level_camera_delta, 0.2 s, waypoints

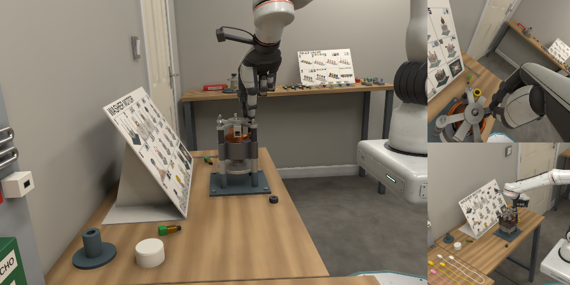R 89 169 912, -4 100 4, -8 -4 100, 0, tips 19 56 175, 32 61 172, 9 64 89, -14 61 80, -32 59 72. Base. Camera 1165, -2 27 96, 100 6 0

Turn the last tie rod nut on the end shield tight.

R502502504500499499508t502491502i491529507m500498516r500497509l501496511 B500500500
